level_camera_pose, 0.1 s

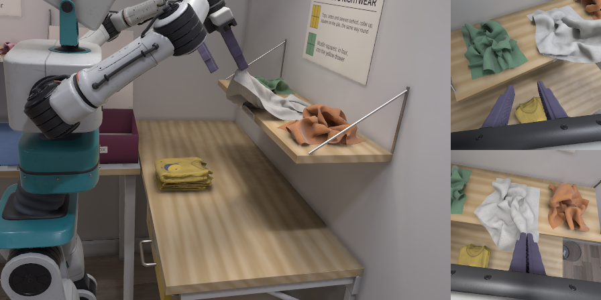R 67 215 1217, 52 84 14, 26 0 -97, 2. L -15 285 1503, 56 82 -13, -7 -11 -99, 50. Base. Camera 1504, 3 36 93, 100 -9 0
R517554554552584514526500403002 L496571626556582487493489401050 B500500500

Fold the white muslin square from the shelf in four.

R512553553552584514526500403004 L490573626552584485495485401050
